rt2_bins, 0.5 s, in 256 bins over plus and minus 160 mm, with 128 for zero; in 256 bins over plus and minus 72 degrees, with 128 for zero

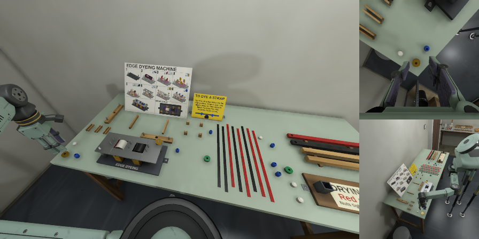R 629 458 93, 0 -1 -100, -96 -29 0, 46. Base. Camera 237 -12 552, 71 -11 -70, -15 -99 0

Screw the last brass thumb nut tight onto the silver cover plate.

0 130 144 103 128 128 148 157 128 128 128
